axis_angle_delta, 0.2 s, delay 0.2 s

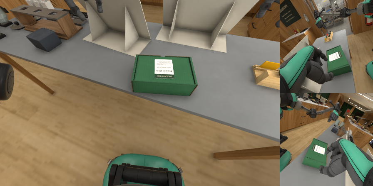R 523 -279 274, -20 30 -93, 14 95 28, 26, tips 15 18 124, 16 75 126, 6 43 74, -10 41 66, -21 39 59. L 527 185 279, -19 -31 -93, -15 95 -28, 26, tips 15 -18 124, 15 -75 125, 7 -44 75, -10 -40 66, -21 -39 59. Base. Head 6 42. Camera 195 9 399, 53 8 -84, 10 -99 -3

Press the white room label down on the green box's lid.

done
